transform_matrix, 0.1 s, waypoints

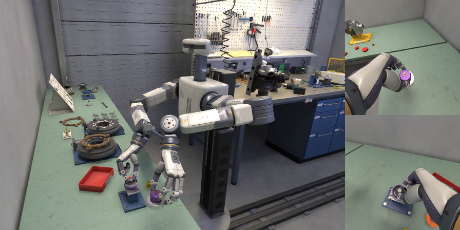R 563 325 925, 2 54 -84, 100 -3 0, 4, tips 16 31 124, 16 57 126, 6 43 72, -10 40 65, -21 39 58. L 533 551 1010, 48 4 -87, 13 -99 3, 41, tips 16 -22 125, 21 -68 126, 4 -88 125, -12 -89 122, -27 -88 109. Base. Camera 767 1129 1503, -41 -84 -35, -90 43 2
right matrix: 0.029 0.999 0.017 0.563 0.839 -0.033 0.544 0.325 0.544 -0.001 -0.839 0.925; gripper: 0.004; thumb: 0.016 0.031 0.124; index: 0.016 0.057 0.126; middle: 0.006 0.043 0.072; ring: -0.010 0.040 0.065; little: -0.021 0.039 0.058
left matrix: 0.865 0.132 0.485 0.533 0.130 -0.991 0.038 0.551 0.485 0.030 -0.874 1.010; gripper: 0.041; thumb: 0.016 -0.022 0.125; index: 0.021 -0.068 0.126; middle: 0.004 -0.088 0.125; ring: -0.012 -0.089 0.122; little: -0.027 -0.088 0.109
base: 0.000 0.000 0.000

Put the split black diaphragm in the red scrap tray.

right matrix: 0.028 1.000 0.013 0.562 0.840 -0.031 0.542 0.327 0.542 -0.004 -0.840 0.927; gripper: 0.000; thumb: 0.016 0.043 0.120; index: 0.018 0.042 0.120; middle: 0.006 0.043 0.069; ring: -0.010 0.040 0.062; little: -0.020 0.039 0.055
left matrix: 0.864 0.133 0.486 0.533 0.130 -0.991 0.040 0.551 0.486 0.029 -0.873 1.010; gripper: 0.027; thumb: 0.018 -0.037 0.121; index: 0.020 -0.052 0.121
